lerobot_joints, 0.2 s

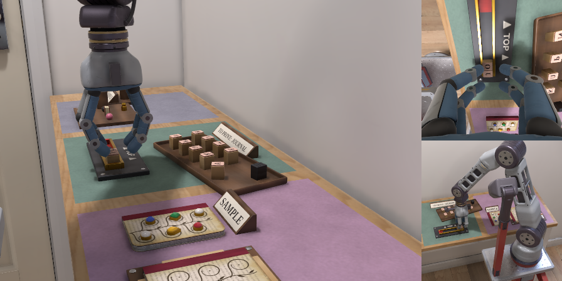R joints -47 17 130 -1 33 47, 583 291 50, 0 -1 -100, 100 0 0, 27, tips 18 -21 146, 18 22 147, -18 21 147, -18 -21 147. Torso joints 321. Camera 488 -463 288, 31 90 -30, 95 -33 -1
{"j1.pos": -47.0, "j2.pos": 17.2, "j3.pos": 129.9, "j4.pos": -0.6, "j5.pos": 33.3, "j6.pos": 47.3, "grip.pos": 21, "thumb_x.pos": 18.5, "thumb_y.pos": -21.2, "thumb_z.pos": 146.3, "index_x.pos": 18.4, "index_y.pos": 21.5, "index_z.pos": 146.8, "middle_x.pos": -18.4, "middle_y.pos": 21.3, "middle_z.pos": 146.7, "ring_x.pos": -18.4, "ring_y.pos": -21.1, "ring_z.pos": 146.7, "t1.pos": 321.4}

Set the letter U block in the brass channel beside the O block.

{"j1.pos": -41.8, "j2.pos": 18.6, "j3.pos": 125.5, "j4.pos": -0.6, "j5.pos": 36.3, "j6.pos": 38.6, "grip.pos": 21, "thumb_x.pos": 18.5, "thumb_y.pos": -21.7, "thumb_z.pos": 145.9, "index_x.pos": 18.4, "index_y.pos": 21.1, "index_z.pos": 146.1, "middle_x.pos": -18.4, "middle_y.pos": 20.7, "middle_z.pos": 146.8, "ring_x.pos": -18.4, "ring_y.pos": -20.5, "ring_z.pos": 147.1, "t1.pos": 321.4}
